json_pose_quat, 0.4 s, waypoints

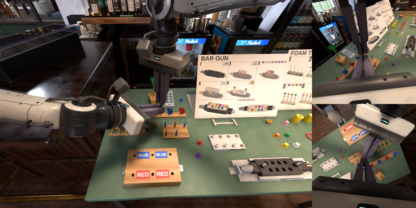R 473 -9 1065, 0 0 -100, 57 82 0, 6. L 468 -5 1021, 59 -63 -50, -73 -68 0, 7. Base. Camera 152 2 1350, 72 1 -69, 2 -100 0
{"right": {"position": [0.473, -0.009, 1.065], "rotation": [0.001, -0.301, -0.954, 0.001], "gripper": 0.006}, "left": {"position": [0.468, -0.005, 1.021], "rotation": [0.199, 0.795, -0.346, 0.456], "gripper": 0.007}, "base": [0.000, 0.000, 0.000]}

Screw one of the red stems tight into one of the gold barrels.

{"right": {"rotation": [0.001, -0.659, -0.752, -0.001], "gripper": 0.000}, "left": {"position": [0.467, -0.005, 1.021], "rotation": [0.199, 0.794, -0.347, 0.457], "gripper": 0.000}}
